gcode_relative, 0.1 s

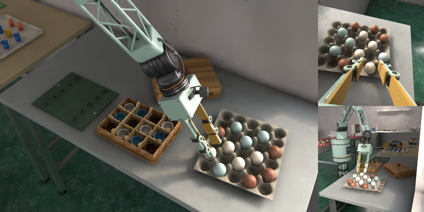R 730 -733 70, 7 -55 -83, -99 -12 0, 50. Base. Camera 129 -903 876, 59 36 -72, 53 -85 1

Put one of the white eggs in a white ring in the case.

G91 G1 X-0.2 Y0.2 Z-4.7
